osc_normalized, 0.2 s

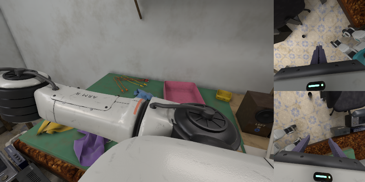R 586 -37 193, 0 0 -100, 82 -57 0, 84. L 436 246 227, 0 0 -100, -63 -78 0, 2. Base. Head -73 31. Camera 98 -86 546, 24 -82 -52, -96 -29 0

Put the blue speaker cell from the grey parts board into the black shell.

[0.000, 0.000, 0.000, 0.000, 0.000, 0.000, -0.31, 0.000, 0.000, 0.000, 0.000, 0.000, 0.000, 1.00, -0.018, 0.001, -0.025, 0.000, 0.000]
